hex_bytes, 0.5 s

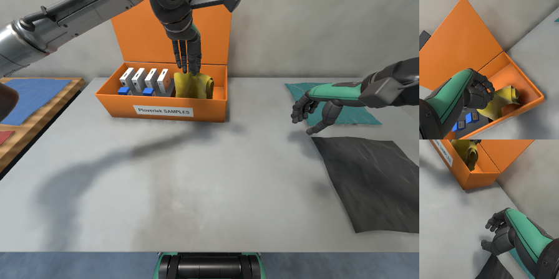R 248 270 251, 0 100 -2, -37 1 93, 29, tips 15 25 124, 21 69 125, 4 69 125, -13 69 122, -27 72 109. L -46 209 403, -2 100 1, -7 0 -100, 0, tips 16 -46 122, 23 -58 125, 3 -56 124, -13 -52 122, -27 -55 110. Base. Head 0 38. Camera 368, 0 80 60, 100 0 0

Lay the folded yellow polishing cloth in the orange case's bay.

800800800800800800B2880080080080080080080080080080080080080080080080777E9857EC804801FFF800800800800800800800800800800800800800800800800800800800800
